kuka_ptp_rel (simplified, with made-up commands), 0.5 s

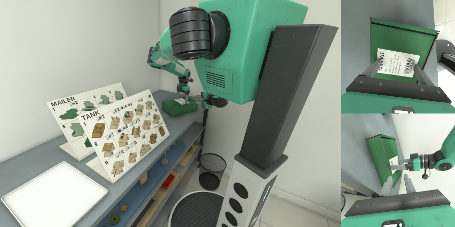R joints 49 41 -117 128 -38 -100 21, 425 -166 150, 95 -3 -31, 31 -2 95, 33. L joints 75 -14 -111 51 88 -67 -24, 593 -176 89, 2 0 -100, -100 4 -2, 94. Torso joints 836. Base. Camera -300 574 547, 73 -52 -45, -57 -82 3

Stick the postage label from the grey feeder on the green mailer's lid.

R: PTP_REL {A1 -0.06, A2 -0.10, A3 -0.03, A4 0.04, A5 -0.09, A6 -0.18, A7 -0.08}
L: PTP_REL {A1 3.28, A2 3.09, A3 1.73, A4 6.41, A5 0.04, A6 -1.91, A7 3.21}
L: GRIP(93.5)
